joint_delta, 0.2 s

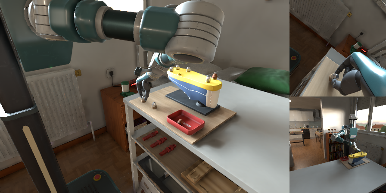R joints 79 62 -109 119 98 -37 -45, 374 -100 35, -1 1 -100, 1 100 1, 4, tips 15 34 124, 15 61 125, 6 44 71, -10 40 62, -21 39 56. Torso joints 684. Base. Camera -50 -673 397, 54 71 -45, 79 -61 -4

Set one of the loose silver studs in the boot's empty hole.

R511505507510502487504496t501516495i502485495m500500497r500500497l501499499 B500500500
